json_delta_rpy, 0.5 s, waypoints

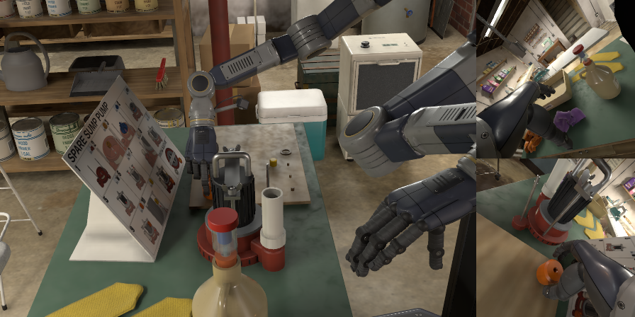R 550 -214 51, 0 0 -100, 20 98 0, 66, tips 15 7 125, 24 87 125, 7 87 125, -10 40 66, -21 39 60. L 389 427 311, 26 8 -96, -96 1 -26, 96, tips 15 12 123, 21 -106 124, 4 -106 125, -13 -107 122, -28 -104 102. Base. Camera 670 916 789, -14 -85 -51, -98 19 -5

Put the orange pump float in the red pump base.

{"right": {"position": {"x": -0.4, "y": 0.1, "z": -0.4}, "rotation": {"roll": 0.1, "pitch": 0.0, "yaw": 0.6}, "grip": 0.50, "thumb": {"thumb_x": 0.1, "thumb_y": 8.4, "thumb_z": 0.0}, "index": {"index_x": 0.0, "index_y": -10.5, "index_z": 0.0}, "middle": {"middle_x": 0.0, "middle_y": -9.7, "middle_z": 0.0}, "ring": {"ring_x": 0.0, "ring_y": 0.1, "ring_z": -0.1}, "little": {"little_x": -0.8, "little_y": 1.0, "little_z": -0.8}}, "left": {"position": {"x": 0.2, "y": 0.5, "z": -0.2}}, "base": {"forward": -0.2, "left": 0.1, "turn_left": 0.0}}
